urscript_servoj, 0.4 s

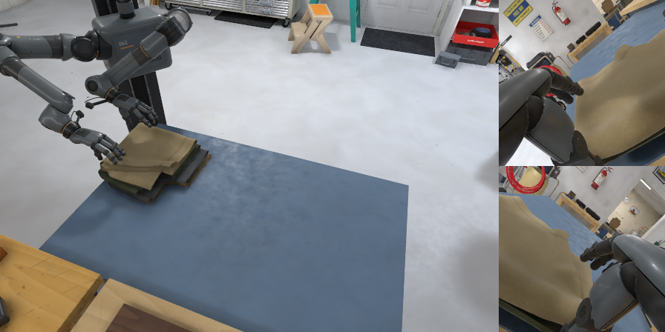R joints 19 109 -32 122 139 -10 -42, 545 -313 891, 34 24 -91, 75 51 42, 96, tips 17 -14 121, 29 106 123, 6 107 125, -18 107 121. L joints 114 -1 -98 100 75 -112 153, 429 -153 891, 34 24 -91, -76 -50 -42, 96, tips 17 13 122, 29 -106 123, 6 -107 125, -18 -107 121. Torso joints 546. Base. Camera 1557 -397 1701, -59 40 -70, 56 83 0
servoj([0.3235, 1.8997, -0.5599, 2.1280, 2.4334, -0.1734, -0.7371]) # right
rq_move(0) # right
set_thumb([0.017, -0.014, 0.121]) # right
set_index([0.029, 0.106, 0.123]) # right
set_middle([0.006, 0.107, 0.125]) # right
set_ring([-0.018, 0.107, 0.121]) # right
servoj([1.9889, -0.0105, -1.7033, 1.7414, 1.3059, -1.9558, 2.6718]) # left
rq_move(0) # left
set_thumb([0.017, 0.013, 0.122]) # left
set_index([0.029, -0.106, 0.123]) # left
set_middle([0.006, -0.107, 0.125]) # left
set_ring([-0.018, -0.107, 0.121]) # left
set_torso([0.546])
set_base([0.000, 0.000, 0.0000])

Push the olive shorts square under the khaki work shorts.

servoj([0.3202, 1.8881, -0.5653, 2.1244, 2.4191, -0.1707, -0.7357]) # right
set_middle([0.006, 0.108, 0.125]) # right
servoj([1.9814, -0.0167, -1.7135, 1.7347, 1.2994, -1.9498, 2.6741]) # left
set_index([0.029, -0.107, 0.124]) # left
set_base([0.000, 0.000, -0.0002])
